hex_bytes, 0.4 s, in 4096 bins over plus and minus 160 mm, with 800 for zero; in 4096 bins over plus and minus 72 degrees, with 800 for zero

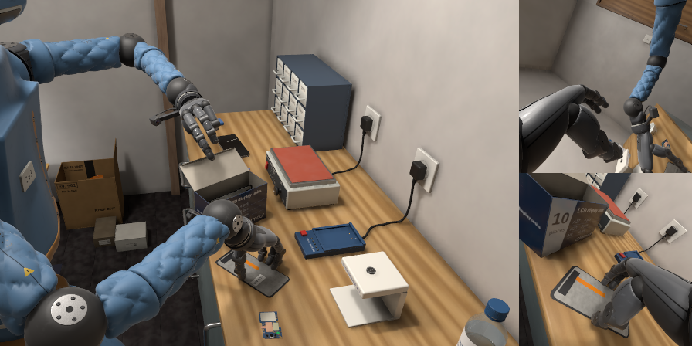R 9 642 674, 0 100 1, 69 -1 73, 55, tips 16 11 124, 27 80 125, 6 85 125, -15 78 121. L -94 403 773, 50 60 -62, -4 73 68, 75, tips 17 -1 123, 28 -93 125, 6 -92 125, -13 -40 67. Camera 1438, 2 51 86, 100 -3 0

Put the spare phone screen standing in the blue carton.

7FB80978A7F58017F395E80C8AB7F17F37BC7F78007C77F98008008008008008008008008005677FE7827F67FA8507F48008697F3800800800
